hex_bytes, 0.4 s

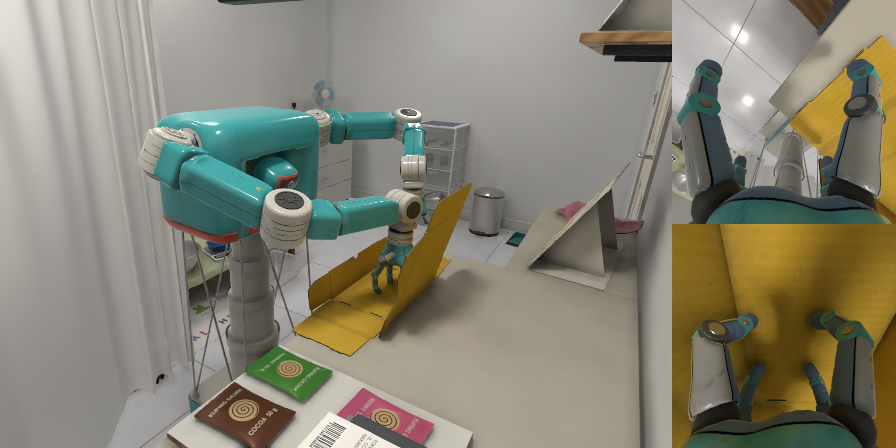R 160 512 941, 0 100 0, -20 0 98, 75, tips 0 -45 123, 44 0 123, 0 44 123, -44 0 123. L 250 477 1228, 11 99 13, 78 -1 -63, 126, tips 0 81 118, 81 0 119, 0 -81 118, -81 0 118. Base. Camera 1327, 1 34 94, 100 -2 0

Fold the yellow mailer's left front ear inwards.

8008008008008008006758008008008128008018007FD80C8008008006BA65581980189E815000800800800800800800800800800800800800800800800
